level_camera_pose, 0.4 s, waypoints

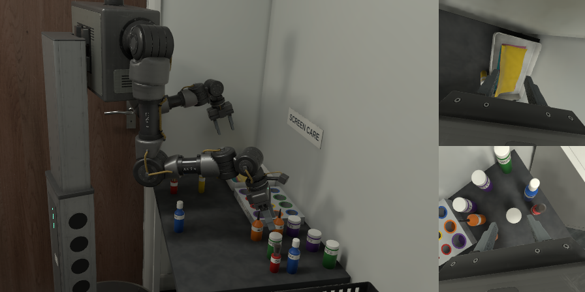R 213 662 1162, 42 91 -5, -12 0 -99, 63. L 73 597 1849, 33 94 9, 91 -35 23, 55. Base. Camera 797, 3 34 94, 100 -7 0
R553666541542591495488500401063 L518649712533594509591465523055 B500500500

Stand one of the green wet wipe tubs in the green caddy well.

R553671541542591495488500401063 L518650713
